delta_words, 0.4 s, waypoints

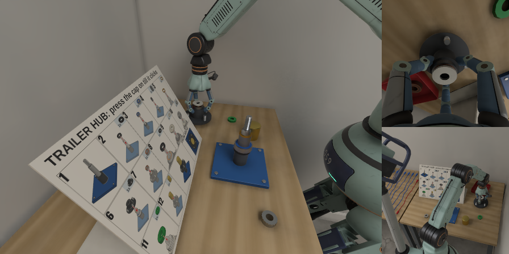R 33 363 680, -1 100 0, 19 0 -98, 47, tips 0 -32 146, 26 15 145, -28 18 146. Base. Camera 418, 0 56 83, 100 -1 0

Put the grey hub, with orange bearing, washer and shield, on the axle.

R right 39 up 132 near 86 tipaway 0 close 15t500539478i457475466m544470463 B500500500
